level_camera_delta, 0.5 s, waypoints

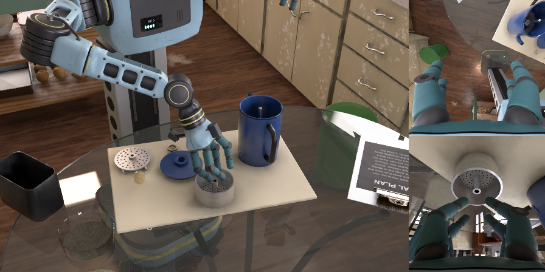R 32 756 861, 42 88 -22, 45 1 89, 28, tips 19 -22 131, 19 22 131, -19 22 131, -19 -22 131. L 271 481 1249, 0 100 0, -82 0 -57, 112, tips 19 66 131, 19 -66 131, -19 -66 131, -19 66 131. Camera 1614, 0 60 80, 100 0 0

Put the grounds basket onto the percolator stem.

R501516500500500499491t500505500i500496500m500496500r500504500 L499500500500500500500
